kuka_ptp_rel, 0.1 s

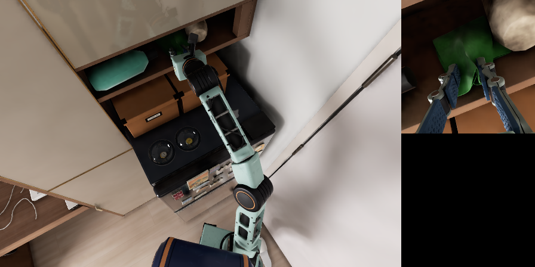R joints -5 25 58 45 -38 57 -166, 603 395 1589, 73 52 -44, 57 -82 -1, 29. Torso joints 421. Camera 28 151 2189, 41 12 -90, 26 -97 -1

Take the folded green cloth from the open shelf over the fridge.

PTP_REL {A1 -0.28, A2 -0.07, A3 -0.20, A4 0.04, A5 -0.23, A6 0.03, A7 0.25}
GRIP(19.5)
